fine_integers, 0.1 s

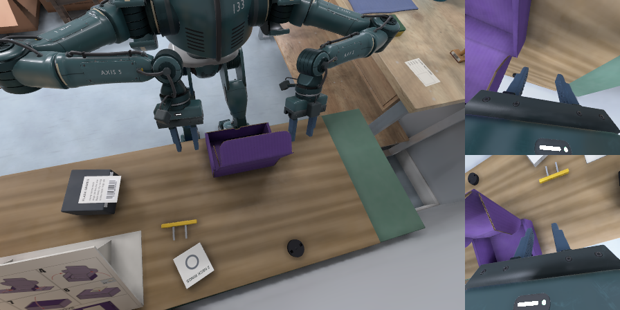R 423 -148 925, 51 1 -86, -14 -99 -9, 36. L 446 196 897, 54 -2 -84, -10 99 -9, 55. Base. Camera 684 -130 1463, -35 17 -92, 25 97 8
42278,-14754,92487,-29677,2406,-8180,3638,44564,19611,89734,-1630,25648,-821,5517,0,0,0

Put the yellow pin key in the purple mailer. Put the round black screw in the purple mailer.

45207,-16635,91473,-28688,6250,-6482,3638,48890,19723,89067,-6365,24958,-3051,7527,-1,-9,-2
